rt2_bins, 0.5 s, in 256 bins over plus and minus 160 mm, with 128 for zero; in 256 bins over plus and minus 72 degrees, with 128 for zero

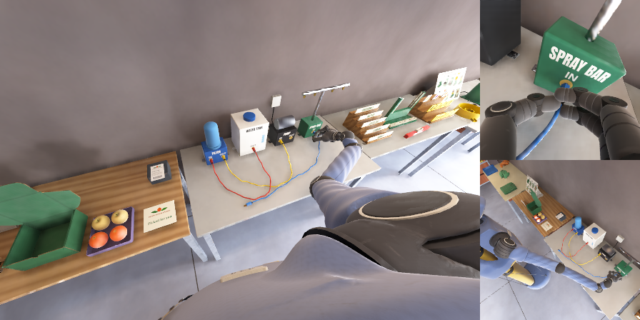R 780 -951 54, 81 -5 -58, 15 -94 30, 0, tips 0 -10 158, 15 1 156, -15 10 160. Base. Head -24 49. Camera 124 -40 889, 60 -26 -76, -41 -91 0

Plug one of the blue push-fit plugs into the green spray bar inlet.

0 139 127 128 128 128 128 255 128 128 129 128 128 128 128 127 128 128 128 128 128 128
